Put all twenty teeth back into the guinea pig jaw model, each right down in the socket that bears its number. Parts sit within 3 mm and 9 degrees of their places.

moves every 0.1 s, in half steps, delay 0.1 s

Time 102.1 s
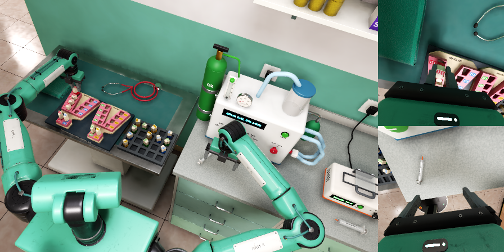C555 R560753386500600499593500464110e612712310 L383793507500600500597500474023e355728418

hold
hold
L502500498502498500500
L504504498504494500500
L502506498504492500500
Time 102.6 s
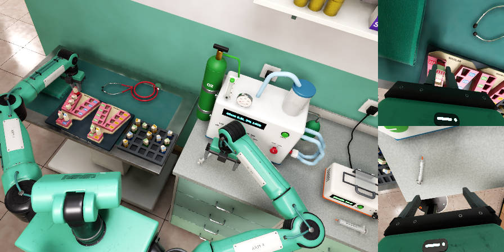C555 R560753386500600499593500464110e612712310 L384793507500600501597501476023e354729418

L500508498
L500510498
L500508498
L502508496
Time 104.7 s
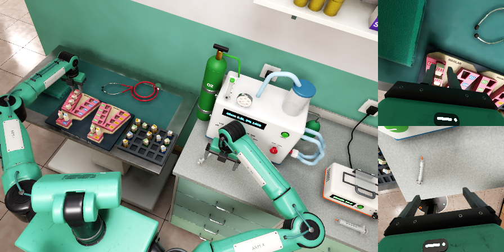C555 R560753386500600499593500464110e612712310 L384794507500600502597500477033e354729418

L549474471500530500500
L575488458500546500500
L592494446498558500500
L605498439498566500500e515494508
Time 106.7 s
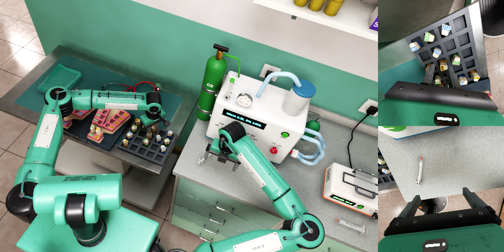C555 R561753386500600499593500464110e612713310 L490792447499600500416499445033e399727429

L515524488500512498500e522514500
L505516494e510510501
L500508498e506508501
L498502498500500500500
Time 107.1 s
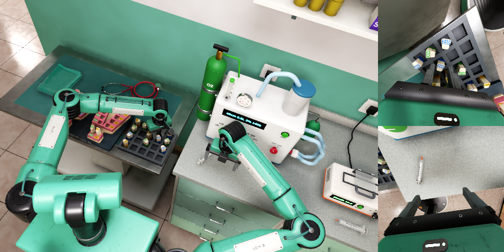C555 R561753386500600499593500464110e612713310 L496797444500600500410500456033e405729429

hold
hold
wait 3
L496500502
hold
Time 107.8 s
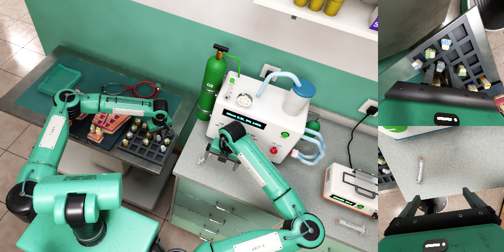C555 R561753386500600499593500464110e612713310 L496798444500600500410500456033e405729429

hold
hold
L496504500
L496510500
L498520500498500500500
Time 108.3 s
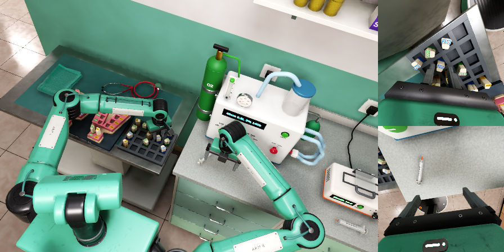C555 R561753386500600499593500464110e612713310 L495799445500600500410500456033e404730429

L498526498
L498522498
L498514500
hold
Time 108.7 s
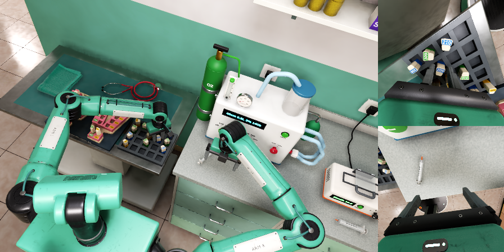C555 R561753386500600499593500464110e612713310 L495803445500600499410500456033e405733429

hold
hold
hold
L498498498500500500485
hold
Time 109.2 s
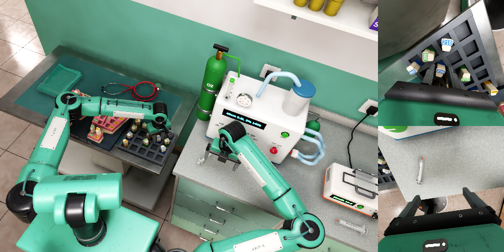C555 R561753386500600499593500464110e612713310 L495804445500600499410500456033e405733429

hold
hold
hold
L498490500500500500496
L496476500
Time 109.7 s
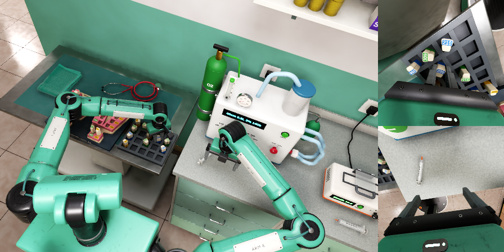C555 R561753386500600499593500464110e612713310 L495804445500600499410499456022e405733429

L492452501500496500500
L483434506500488500500
L460436514500474500500e464466500
L437452521500458500500e442470498
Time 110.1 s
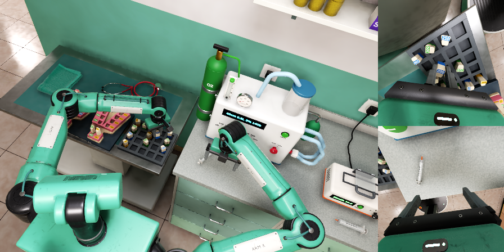C555 R561753386500600499593500464110e612713310 L491792446500600499415500447022e400727429

L412472533500442500500e426486496
L393492541500430500500e411496490
L382498546500422500500
L381500544500420502500
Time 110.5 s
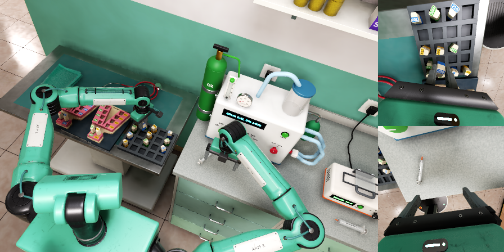C555 R560753386500600499593500464110e612714310 L469789455501600500452500412022e381725427

L380496546500418502500
L381498544500420502500e420500475
L381500544500420502500e425494472
L380500546502418502500e431496470
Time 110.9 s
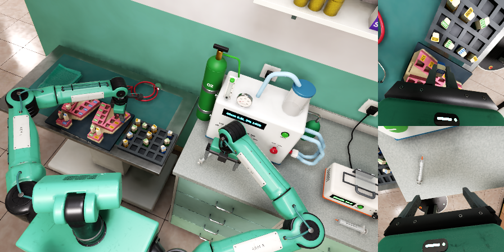C555 R560753386500600499593500464110e612713310 L447788464500600500504500400022e366725423

L380500546500418502500e435506469
L380496546500418500500e439504467
L381498544502420500500e445502468
L383496544502420502500e457502473
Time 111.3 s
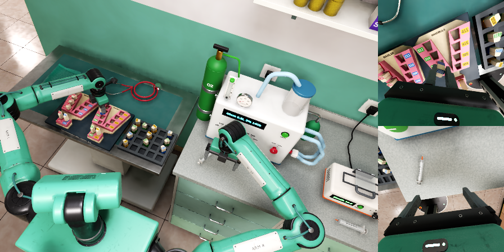C555 R560753386500600499593500464110e612713310 L420789474501600500562499422022e350725416

L393496541500426502500e470502481
L408500536500436502500e478502484
L429504527502452500500
L454508515502468500500
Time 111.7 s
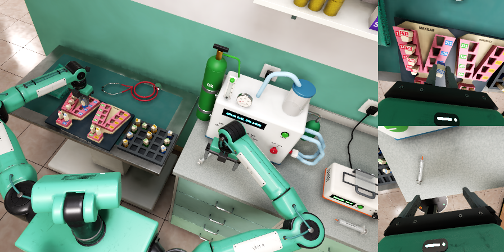C555 R560753386500600499593500464110e612713310 L396789483500600500594500467022e340725409

L475512507500484502500
L494512501500494502500
L500510498
L500506498
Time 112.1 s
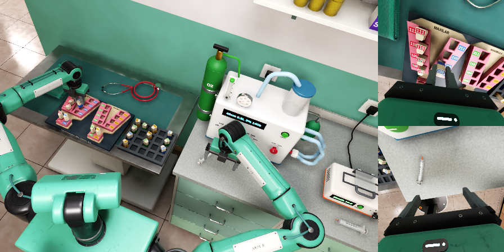C555 R560753386500600499593500464110e612713310 L393792485500600500597500475022e340726409

hold
hold
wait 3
L504496496
hold
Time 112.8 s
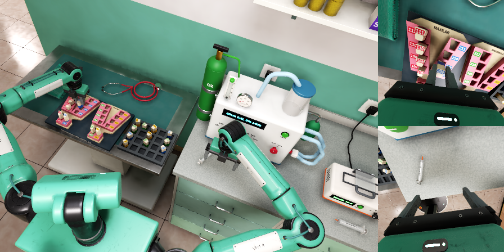C555 R560753386500600499593500464110e612713310 L393793485500600500597500475022e340726409

hold
hold
L500500496500500498500
L503502494502498496500
L505506494
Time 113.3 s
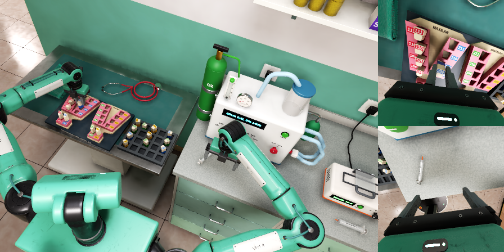C555 R560753386500600499593500464110e612713310 L394793484500600500597500475022e340727409

L502506496502498498500
L500506496
L500508498
L500510498
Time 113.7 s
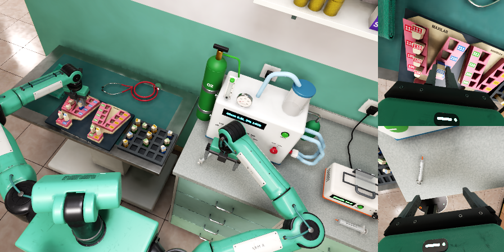C555 R560753386500600499593500464110e612713310 L394794484502600502597499476022e339727408

L500512496
L502512496
L502512496
L502512496
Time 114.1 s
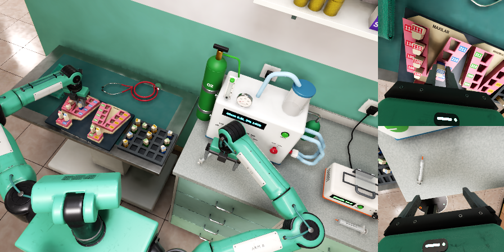C555 R560753386500600499593500464110e612713310 L394796484501600502597499476022e339728408

L502514496
L502514496
L502514496
L502510496
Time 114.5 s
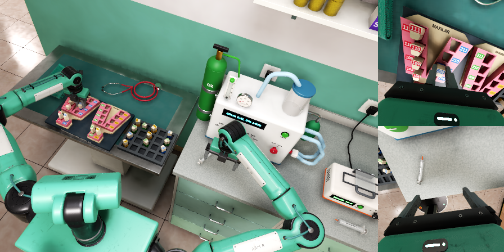C555 R560753386500600499593500464110e612713310 L394798484501600502597499476022e339729408

hold
hold
L502506496498500500512
L502504496
L502500496
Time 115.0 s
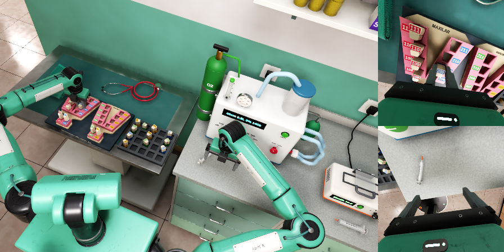C555 R560753386500600499593500464110e612713310 L394799484501600501597499476028e339729409

L502490496
L500482496
L500474498
L504456496502504500500
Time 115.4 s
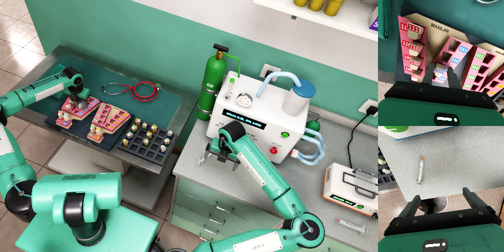C555 R560753386500600499593500464110e612713310 L394798484501600501597499476034e339729409

L513444493502508500500e504478502
L532454481500520500500e509480507
L558476470498532500500e517490512
L583490459500548500500e528496521
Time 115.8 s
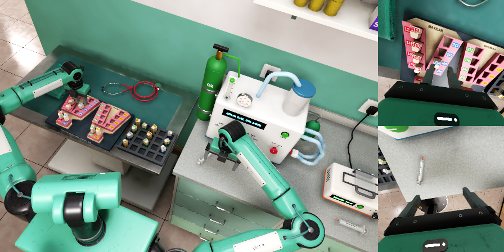C555 R560753386500600499593500464110e612712310 L398789482501600502595499469034e339725408

L604496447500560500500e534498524
L615496440500566500500e545500531
L617498438500570500500e553498534
L619498438500572500500e562496537
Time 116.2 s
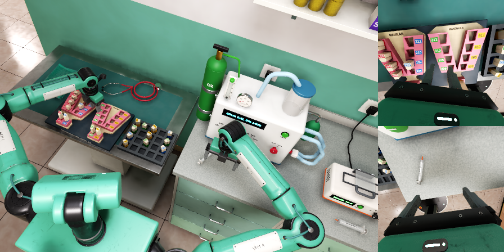C555 R560753386500600499593500464110e612713310 L419787472501600501574500432034e346724413

L619498438498570500500e568502537
L619498438498568500500e578502539
L619498438500570500500e587500537
L617498440500570500500e591502534
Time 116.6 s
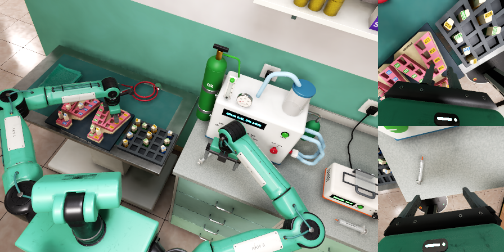C555 R560753386500600499593500464110e612712310 L449787457501600500521500402034e365723423

L617498438500570498500e594498528
L617498438500570498500
L617498438500570500500
L615504440500568500500
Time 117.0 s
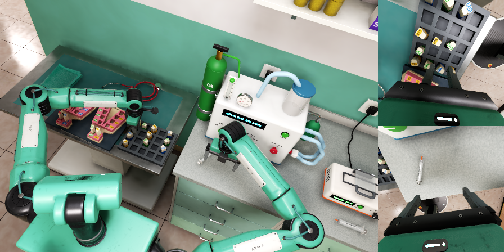C555 R560753386500600499593500464110e612714310 L471788445500600500474500403034e381723427

L609516443500564498500e606512509
L594526452500556498500e594516504
Re500502504 L573532462500544498500e576518500
L545534475500528498500
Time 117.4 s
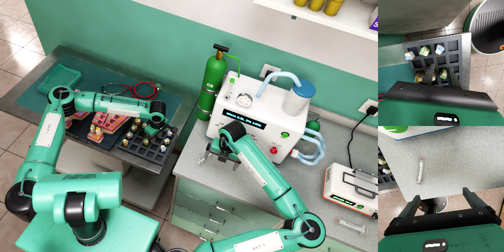C555 R561753386500600499593500464110e612711310 L496790433500600500432500427034e403725429

L521526488502514498500
L507512495502506498500
L498508496
L498504498
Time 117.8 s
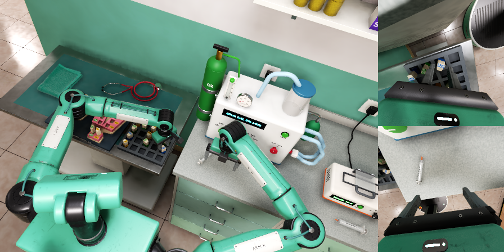C555 R561753386500600499593500464110e612713310 L503797430500600501422500438034e410729429

hold
hold
hold
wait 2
L496498500
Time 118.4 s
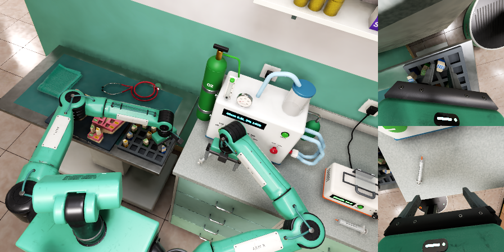C555 R561753386500600499593500464110e612713310 L503797430500600500422500437034e410729429

L494498501
hold
hold
hold
L498504498498500500500
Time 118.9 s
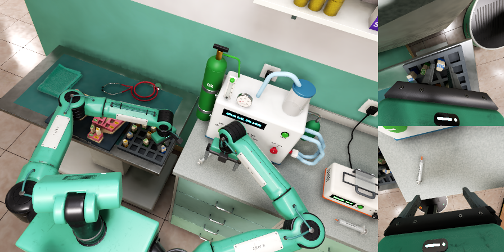C555 R561753386500600499593500464110e612713310 L502797430500600500422501437034e410729429

L498512498
L498520498
L498526498
L498524500
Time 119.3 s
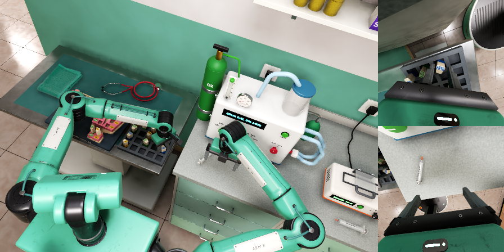C555 R561753386500600499593500464110e612713310 L502802430500600499422500437034e410732429

L498516500
hold
hold
hold
L498498500500500500485
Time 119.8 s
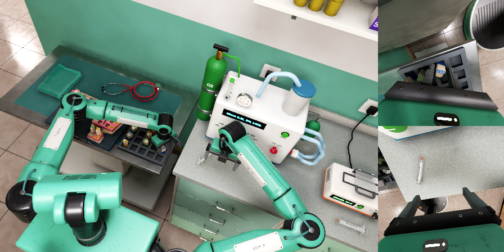C555 R561753386500600499593500464110e612713310 L502804430500600499422500437034e410733429

hold
hold
hold
L498494498
L498486498500500500495
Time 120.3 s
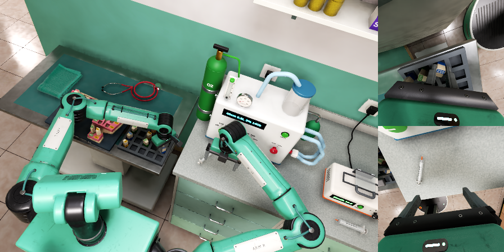C555 R561753386500600499593500464110e612713310 L502804430500600499422500437023e411733429

L494466499
L490442503500496500500e492468503
L474434513500486500500e480460502
L455442525500474500500
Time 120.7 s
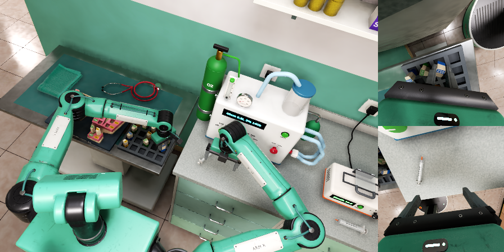C555 R561753386500600499593500464110e612713310 L502797430500600500423500436022e409729429

L431462539500460500500
L410484551500446500500
L397496559500438502500
L393498561500436502500e414500491
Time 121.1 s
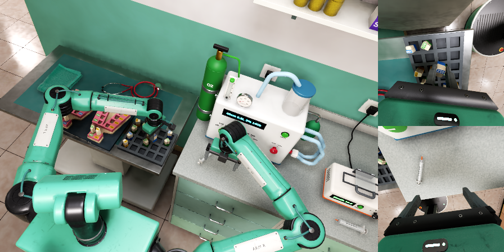C555 R561753386500600499593500464110e612713310 L488789438500600500445500417022e395725429

L391498563500434500500e415496487
L388498564500434500500e416496481
L391500563500436502500e426498480
L393498563500434502500
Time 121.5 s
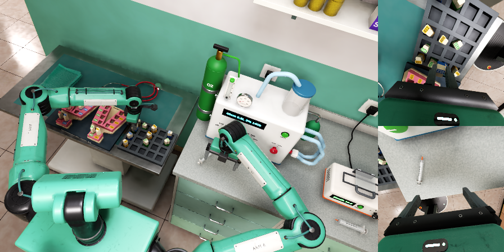C555 R560753386500600499593500464110e612713310 L464789453501600499492499400022e375724426

L393496563502434500500
L391502561502434502500
L393500563500434502500e452502479
L390498565500434500500e454498477
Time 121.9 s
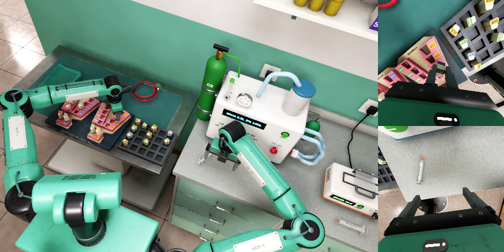C555 R560753386500600499593500464110e612713310 L440789467500600500541500409022e360725421

L393498561502436500500e464500482
L393498561502436502500e471504485
L399496558502438502500e481502490
L408500552500444502500e489502493
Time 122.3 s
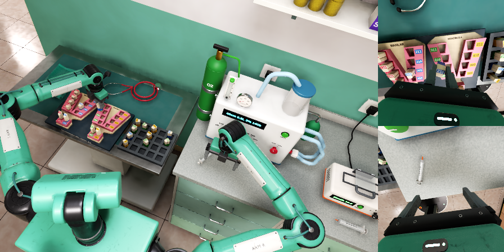C555 R560753386500600499593500464110e612713310 L413789483500600500584500446022e349725415

L427500542500456500500
L451506527502470500500
L472512515502482502500
L487512507
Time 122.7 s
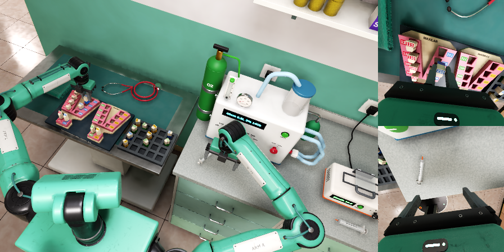C555 R560753386500600499593500464110e612713310 L399790491500600500596500473022e347726414

L498510500500498500500
L500506498
L500502498
hold
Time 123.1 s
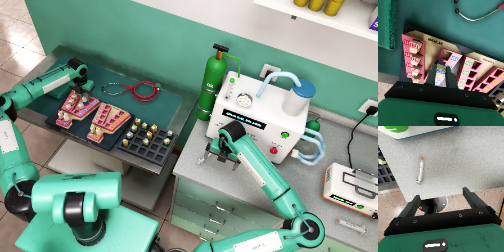C555 R560753386500600499593500464110e612713310 L398793492500600499597500475022e347727414

hold
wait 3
L502498496
L504498496
hold
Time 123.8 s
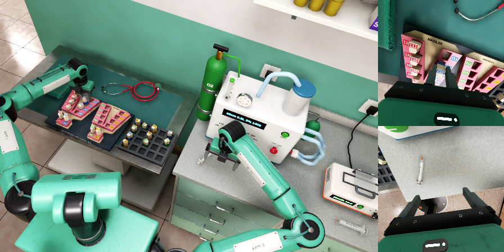C555 R560753386500600499593500464110e612713310 L398793492500600500597500475022e347727414

hold
hold
L500500496502500500500
L501502494
L501506492502500500500
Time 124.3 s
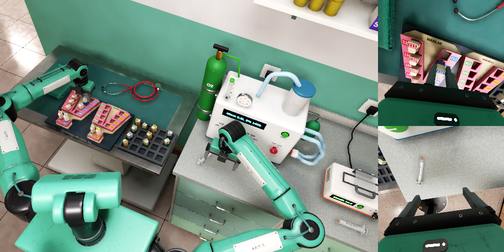C555 R560753386500600499593500464110e612713310 L399793491500600500597500475022e347727414

L501508494
L498508498
L500510498
L502512496
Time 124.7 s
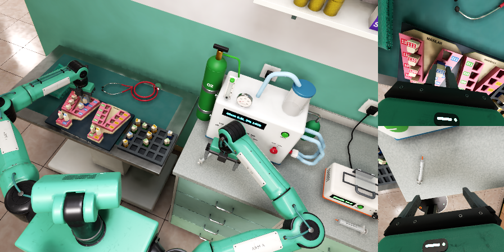C555 R560753386500600499593500464110e612713310 L398795491500600501597500475022e347727414

L502512496
L502512496
L502512496
L502514496
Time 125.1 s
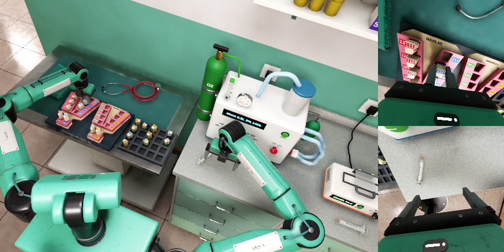C555 R560753386500600499593500464110e612713310 L398797491500600501597501475022e347728414

L502514496
L502512496
L502510496
hold
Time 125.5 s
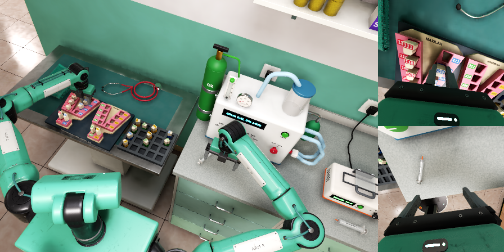C555 R560753386500600499593500464110e612713310 L398799491500600502597501475022e347729414

hold
L502508496500502500511
L502506496
L500498498500500500500
L500488498
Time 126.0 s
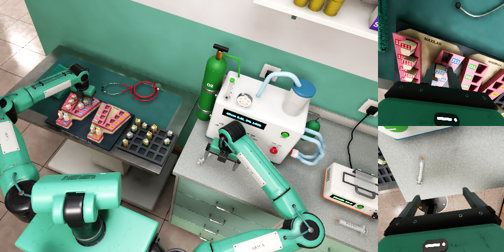C555 R560753386500600499593500464110e612713310 L399800491500600501597501474033e347730414

L500484498
L500478498
L500468498
L502460496
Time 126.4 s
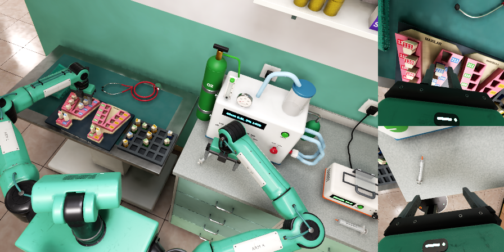C555 R560753386500600499593500464110e612713310 L399796491500600501597501475033e347728414

Re500504504 L511470489500502500500e504486502
L524486480500504500500e506488503
L546496467500506500500
L566498451498510500500
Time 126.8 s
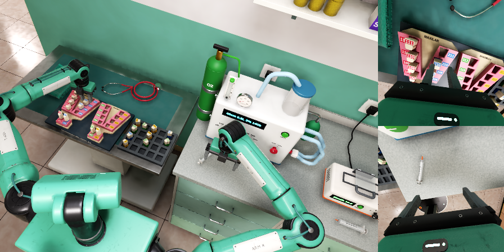C555 R560753386500600499593500464110e612714311 L403792488500600502596501473033e347726414

L585496437498514500500
L596498430500514500500
L600498426500514500500e530494517
L600498426498514500500e540494522
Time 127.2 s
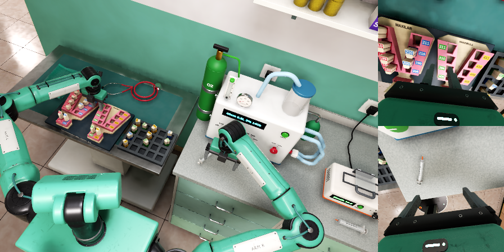C555 R560753386500600499593500464110e612714311 L419791476500600501594501465033e349726415

L603498424498516500500e548496525
L601500424498516498500e552498526
L596500428498516498500e558502526
L590502433498514500500e558500524
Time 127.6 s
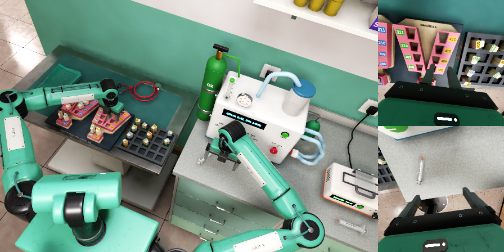C555 R560753386500600499593500464110e612713310 L441792460500600501589500454033e358724420

L572512447500510500500
L553518459500508500500
L531520473
L515518488500502498500
